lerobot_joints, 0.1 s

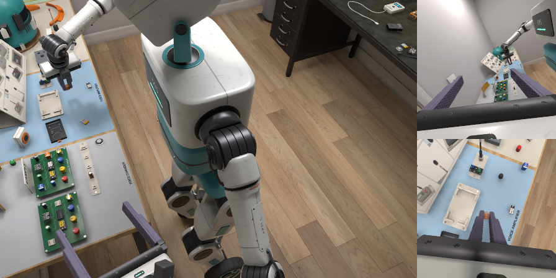R joints 71 83 -87 111 -118 83 110, 388 -507 859, 7 -34 -94, -98 -22 0, 14. L joints 1 48 38 110 -46 88 -66, 368 291 1171, 29 -95 -7, -91 -25 -32, 128. Torso joints 370. Base. Camera 294 647 1814, -26 -57 -78, -92 40 2
{"right_j1.pos": 70.6, "right_j2.pos": 82.7, "right_j3.pos": -86.6, "right_j4.pos": 111.3, "right_j5.pos": -117.6, "right_j6.pos": 82.8, "right_j7.pos": 110.4, "right_grip.pos": 11, "left_j1.pos": 1.2, "left_j2.pos": 48.0, "left_j3.pos": 38.2, "left_j4.pos": 109.9, "left_j5.pos": -46.5, "left_j6.pos": 88.1, "left_j7.pos": -65.7, "left_grip.pos": 100, "t1.pos": 370.3, "forward.pos": 0.0, "left.pos": 0.0, "turn_left.pos": 0.0}

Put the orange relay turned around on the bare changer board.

{"right_j1.pos": 73.5, "right_j2.pos": 82.0, "right_j3.pos": -88.9, "right_j4.pos": 114.7, "right_j5.pos": -118.5, "right_j6.pos": 81.9, "right_j7.pos": 105.1, "right_grip.pos": 0, "left_j1.pos": 1.2, "left_j2.pos": 48.0, "left_j3.pos": 38.1, "left_j4.pos": 109.9, "left_j5.pos": -46.5, "left_j6.pos": 88.1, "left_j7.pos": -65.8, "left_grip.pos": 100, "t1.pos": 370.6, "forward.pos": 0.0, "left.pos": 0.0, "turn_left.pos": 0.0}
